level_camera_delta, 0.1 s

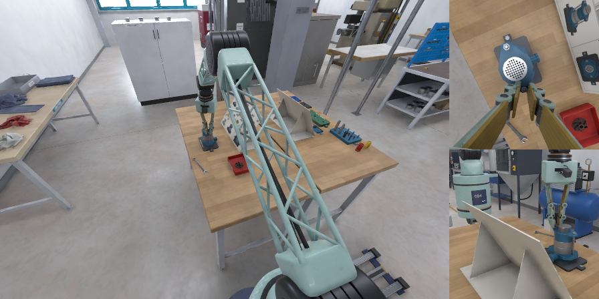R -112 705 992, 1 100 0, 98 -1 -18, 18. Camera 858, 0 66 75, 100 0 0

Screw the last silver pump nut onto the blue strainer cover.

R500500500500500500491
